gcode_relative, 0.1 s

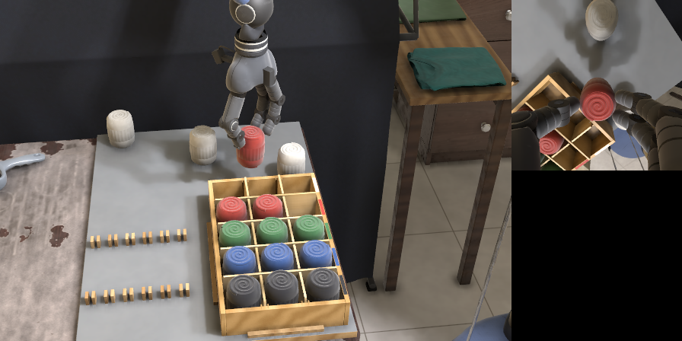R 354 -642 149, 1 -1 -100, -100 5 -1, 47, tips 0 -35 176, 15 34 178, -15 34 178. Camera 1306 68 972, -64 -47 -61, -59 81 -1

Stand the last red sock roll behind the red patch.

G91 G1 X7.2 Y19.7 Z9.1 A0.0 B0.0 C0.0 S32.2
